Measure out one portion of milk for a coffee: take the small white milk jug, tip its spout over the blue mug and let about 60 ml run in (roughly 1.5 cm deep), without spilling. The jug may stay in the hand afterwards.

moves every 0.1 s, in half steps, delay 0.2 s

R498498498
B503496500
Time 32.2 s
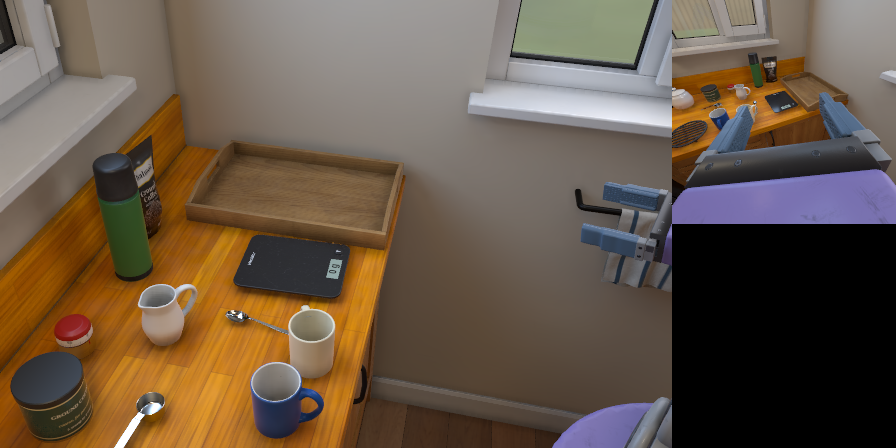C537 R597632439418513556554487583094e668582365

B510485500
B519472500
B525462500
B526460499
B523465499
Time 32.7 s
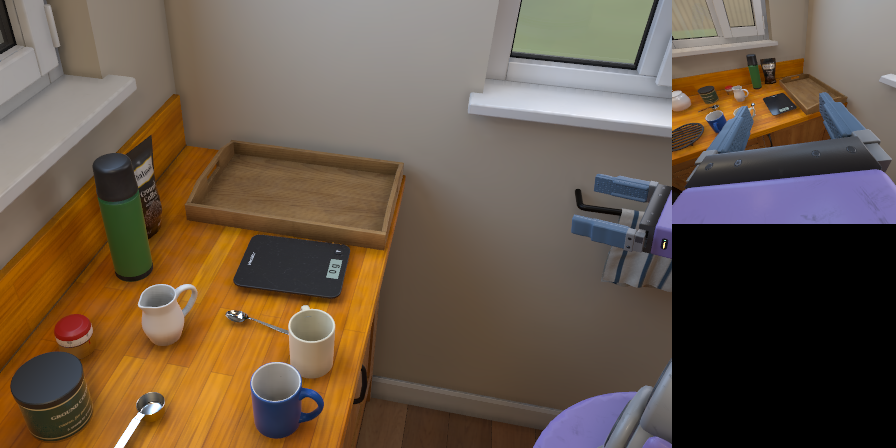C537 R594632449418513556554487583094e665583378

B515478500
hold
hold
hold
hold
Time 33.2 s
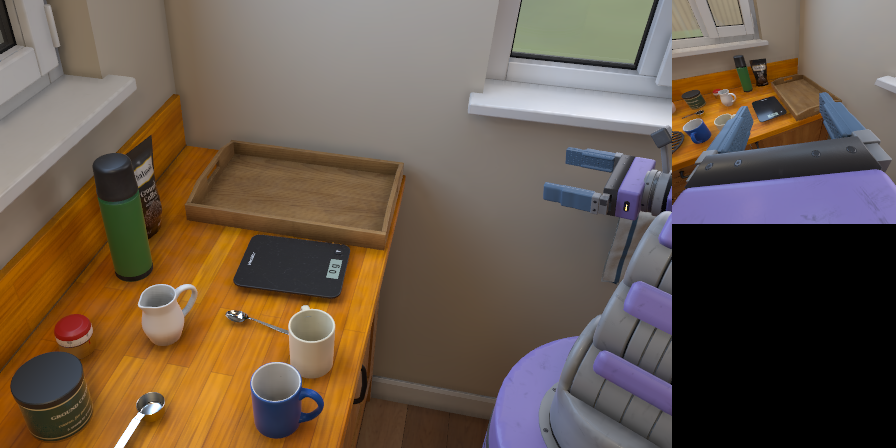C537 R592633464418513556554488583094e662582387

hold
hold
hold
R500500506
hold
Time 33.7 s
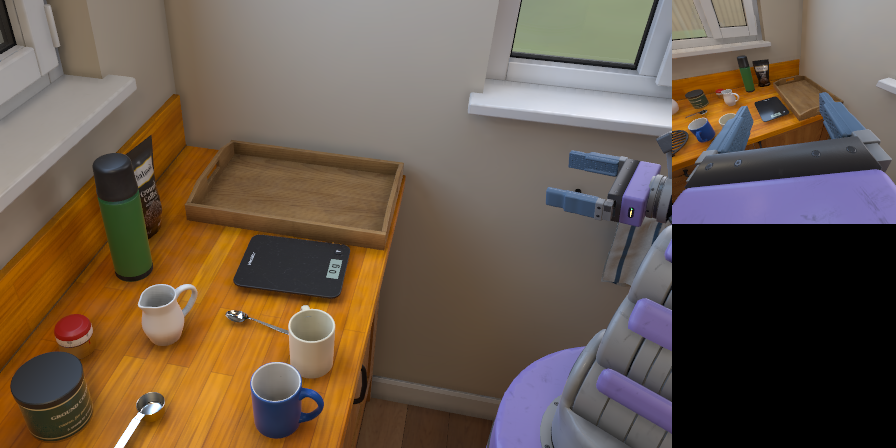C537 R591632462418513556554487583094e662583388

hold
R482502497500496498500 B500500500
R462508499498492498500
R432518503494488496500
R406528504492482492500
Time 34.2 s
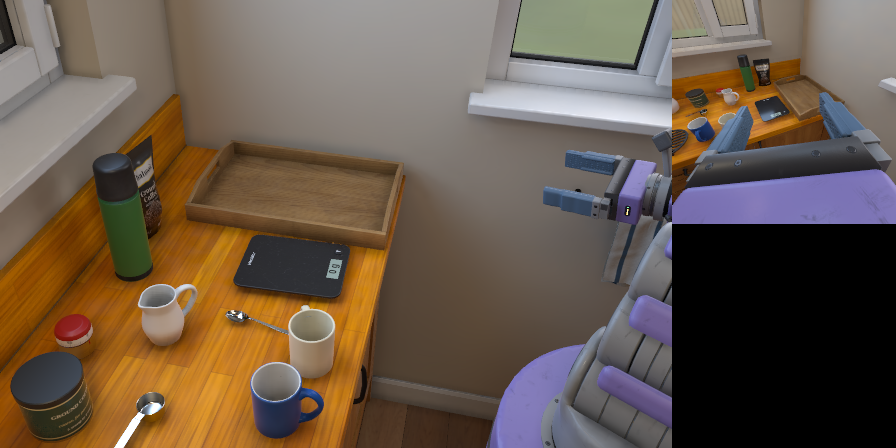C537 R588633463416514553552487585094e661583391

R388534504492478490500
R384534503492476490500
R382534503494476490500
R380536503494478488500
R380534503494478488500
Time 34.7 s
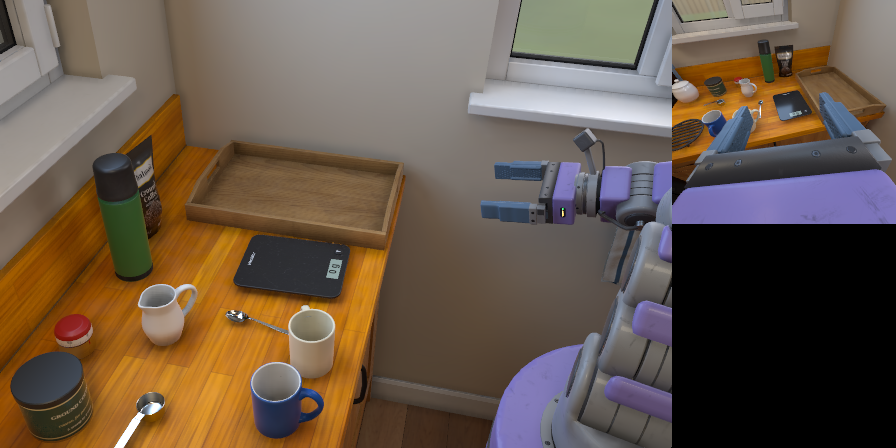C537 R559643464409524534532490594094e647585413

R382532503494476490500
R384534501494476490500
R382536501496478488500
R382536501498478488500
R384536499496478488500
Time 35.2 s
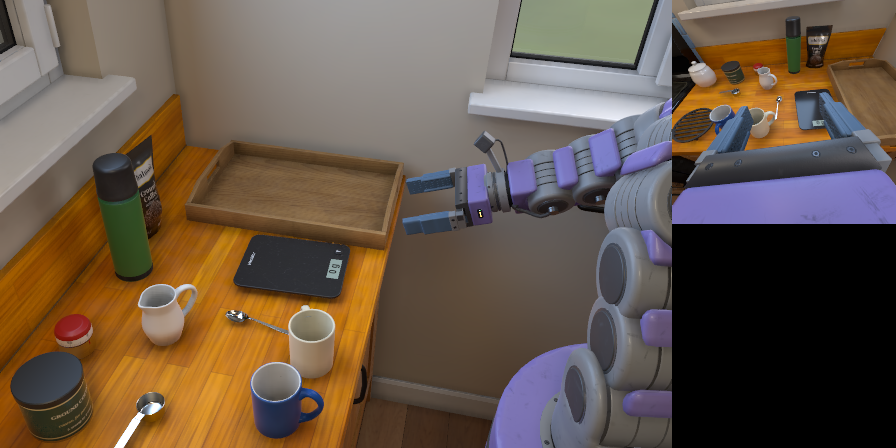C537 R527653466407535511509493599094e620586437

R384536501498478488500
R384534499498478488500
R386536500500480488500
R388538500500480488500
R388536500500478488500
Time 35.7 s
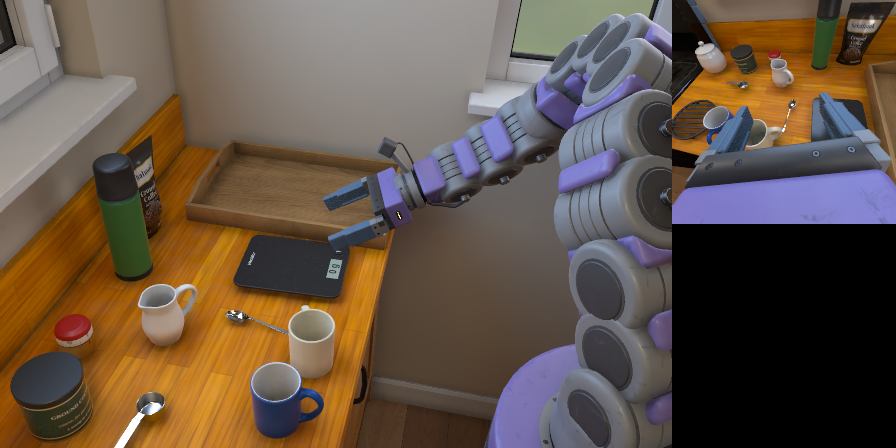C537 R496664466412546490486496599094e581586452

R390536500500478488500
R388538496502478488500
R390540496502478488500
R392540494502480490500
R394544492504480490500
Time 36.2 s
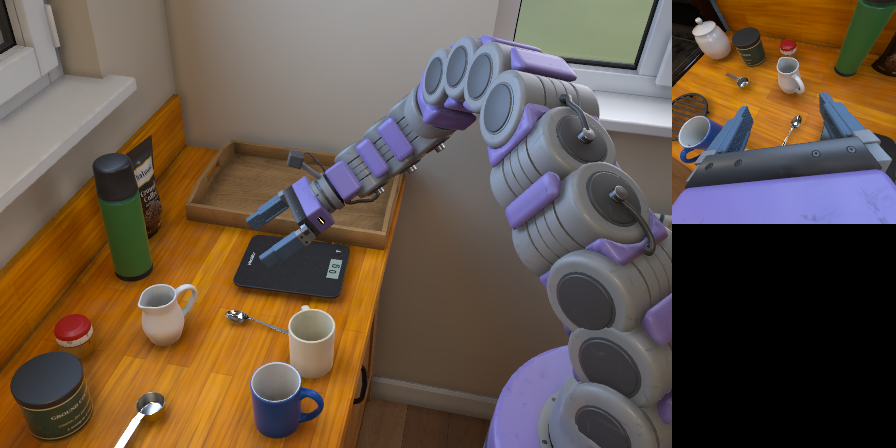C537 R465676467422556471464499593094e541593457

R400544488504480490500
R411542482504482492500
R437534481504488494500
R465522485502492496500
R488506494
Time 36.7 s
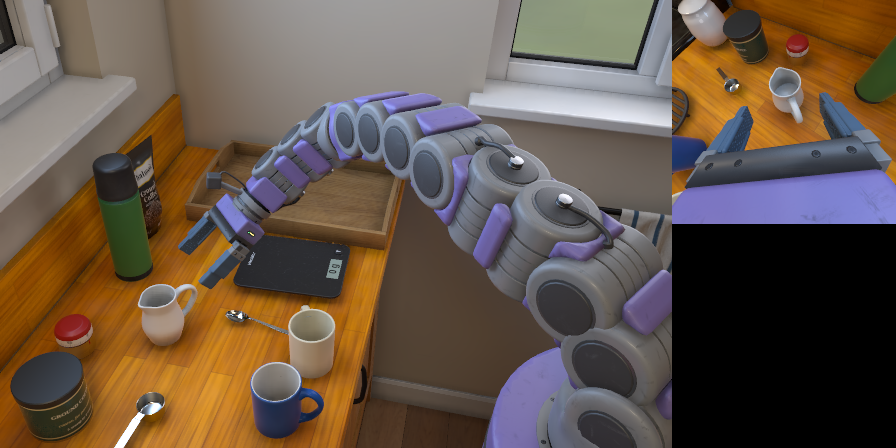C537 R440689463435564460448500585094e515610455

R500502496
hold
hold
hold
R502496498
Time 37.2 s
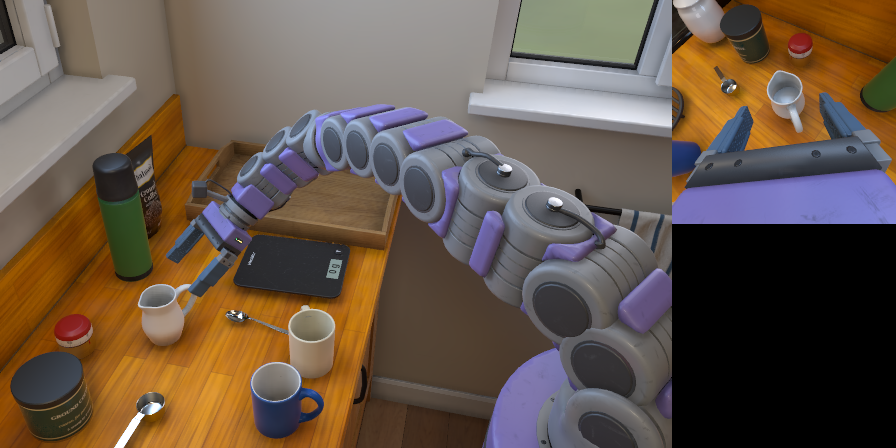C537 R438690462435564459447500585094e513612454

R504494498
hold
R502496496
hold
hold
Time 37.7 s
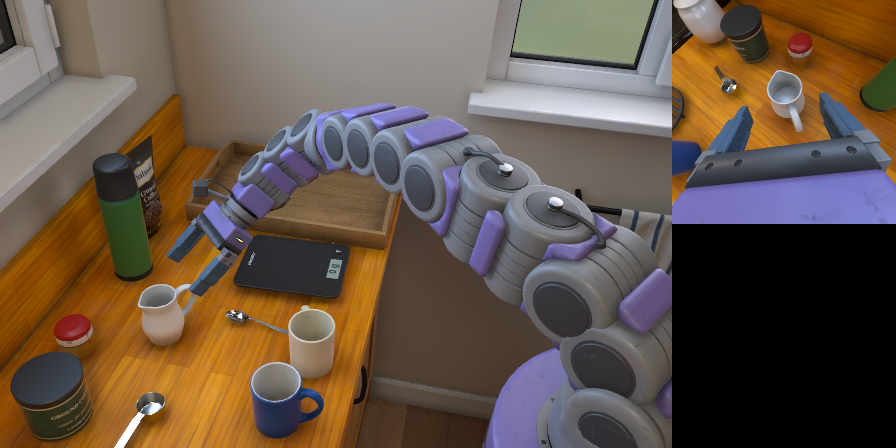C537 R439690462435564459447500585094e514612454

R494506492
R484518487
R473536479500498500500
R463548473
R457550468502498502500
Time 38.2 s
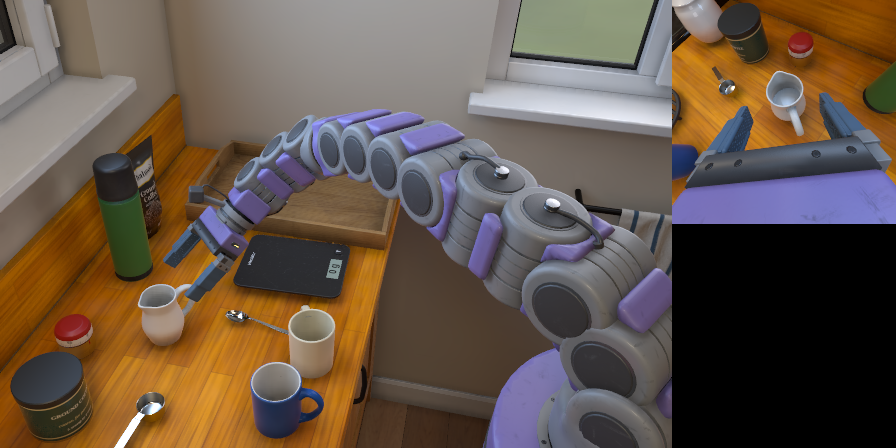C537 R436694460436564459446501584094e511617453

R459544470
R469534475500500500500e482552491
R477518483
R490508490
hold
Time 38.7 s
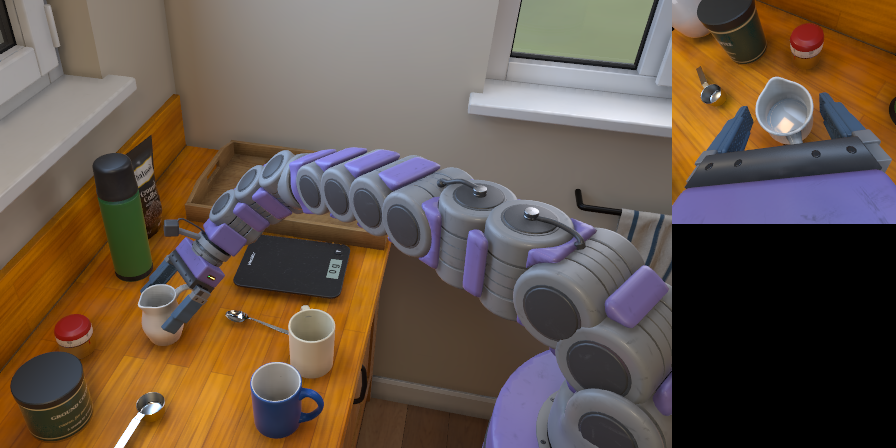C537 R426705454436564458445500584094e504630450

hold
R502494498500500500460
R502496498500500500460
R502498498500500500460
R502496498500500500460
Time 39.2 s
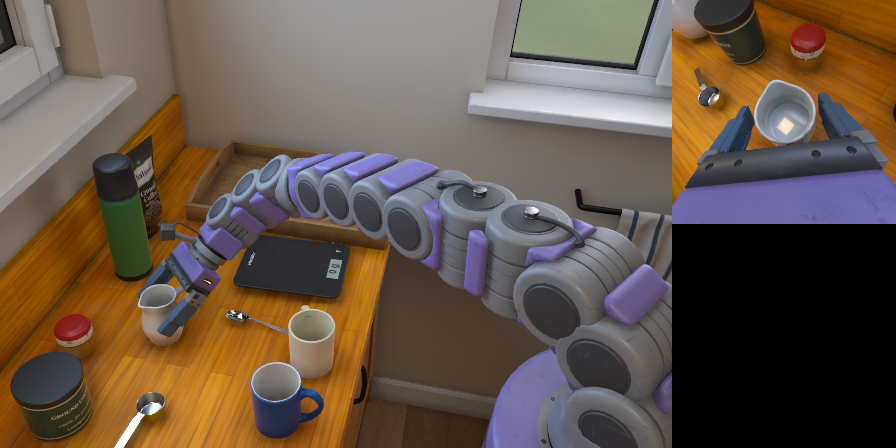C537 R425706454436564458445500584082e504630450

R502496496500500500460
R502496496500500500490
R502496496500500500490
R502496496500500500490
hold
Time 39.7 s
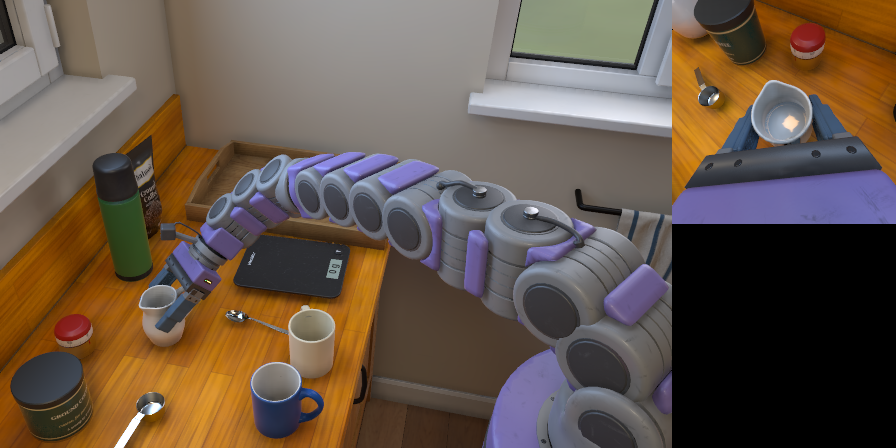C537 R425706454436564458445500584068e504630450

hold
hold
hold
hold
hold
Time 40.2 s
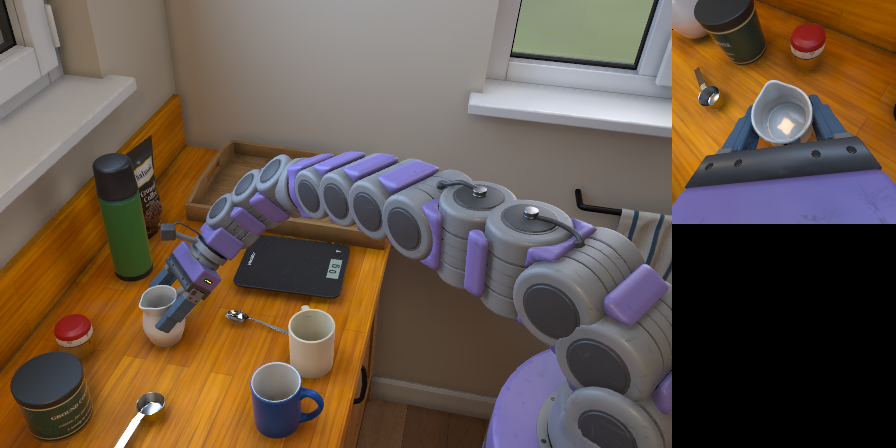C537 R425706454436564458445500584068e504630450

R500496496
hold
hold
R502482496
R504464494502500502500
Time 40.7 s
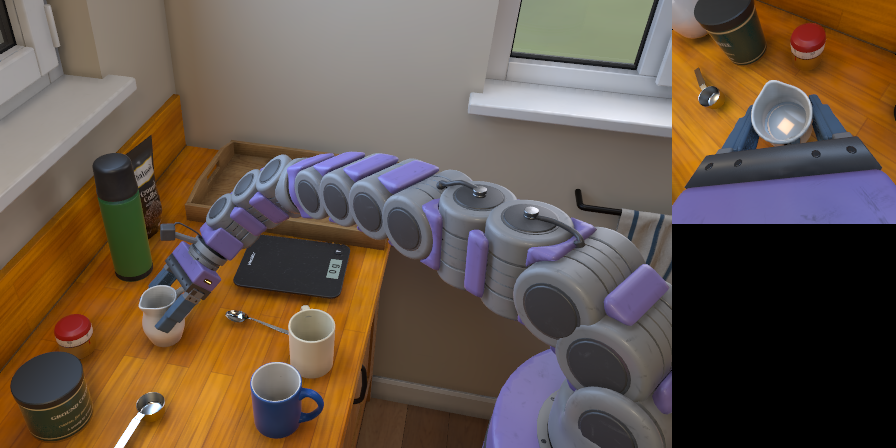C537 R425706454436564458445500584068e504630449

R510436490502502502500
R520416489502504500490
R533414481500508500490
R541422474500512500490
R547434468500516500500
